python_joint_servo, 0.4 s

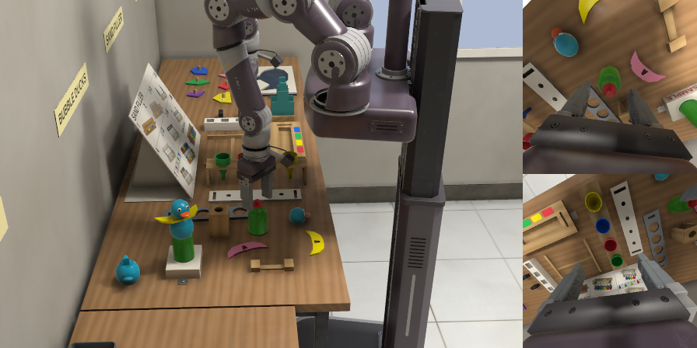R joints -14 15 34 119 0 12 14, 328 -124 252, 0 0 -100, 0 100 0, 94. L joints -18 44 45 111 0 -20 -13, 260 126 98, -1 0 -100, 50 86 0, 66. Torso joints 861. Base. Camera 2 1541 963, 15 -86 -48, -99 -16 -1
right.servo_j([-0.241, 0.268, 0.599, 2.071, -0.001, 0.204, 0.242])
right.gripper.move(0.094)
left.servo_j([-0.309, 0.768, 0.780, 1.944, 0.007, -0.346, -0.225])
left.gripper.move(0.066)
torso.move(0.861)
base.move(0.000, 0.000, 0.000)

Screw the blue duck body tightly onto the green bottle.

left.servo_j([-0.309, 0.739, 0.774, 1.968, 0.007, -0.334, -0.226])
left.gripper.move(0.068)
